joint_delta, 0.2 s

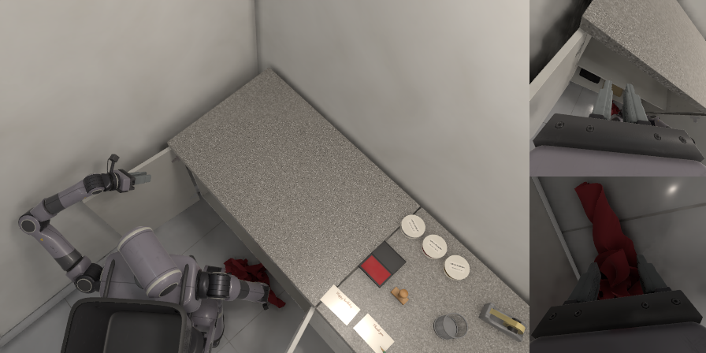R joints 4 34 -83 45 -2 -24 40, 144 -403 59, 13 -21 -97, -69 69 -24, 61. L joints 134 41 -91 102 -60 59 43, 428 59 943, 43 -64 -63, -53 -75 40, 22. Torso joints 22. Camera -214 -472 2509, 39 4 -92, 6 -100 -1

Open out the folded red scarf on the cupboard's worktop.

R500481502464496517501500
